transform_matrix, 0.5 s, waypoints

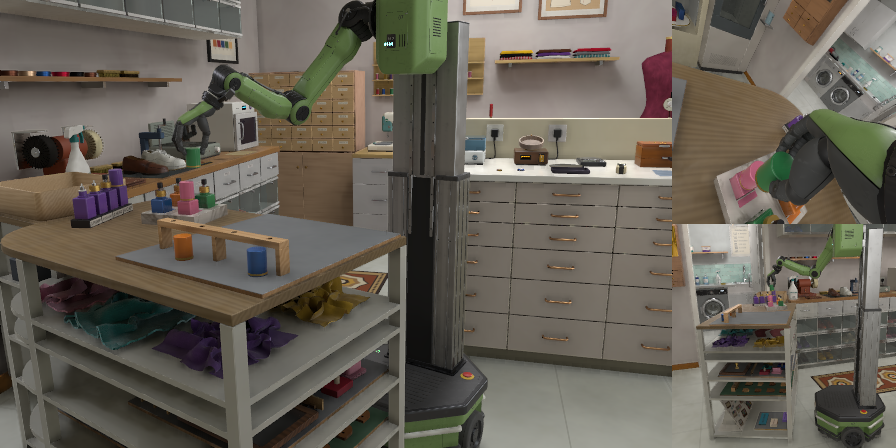R 592 -395 1090, -1 -4 -100, 77 -64 2, 32, tips 15 24 124, 25 71 125, 6 70 125, -10 43 56. Base. Camera 1699 847 1260, -80 -55 -24, -56 83 -2
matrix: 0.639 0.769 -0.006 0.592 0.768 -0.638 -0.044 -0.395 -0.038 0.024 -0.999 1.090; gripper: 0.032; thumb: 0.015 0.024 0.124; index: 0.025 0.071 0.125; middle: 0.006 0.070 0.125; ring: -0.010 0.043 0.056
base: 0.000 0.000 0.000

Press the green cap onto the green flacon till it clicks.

matrix: 0.841 0.541 0.000 0.522 0.541 -0.841 -0.010 -0.434 -0.005 0.009 -1.000 1.053; gripper: 0.017; thumb: 0.016 0.051 0.116; index: 0.022 0.056 0.121; middle: 0.006 0.057 0.121
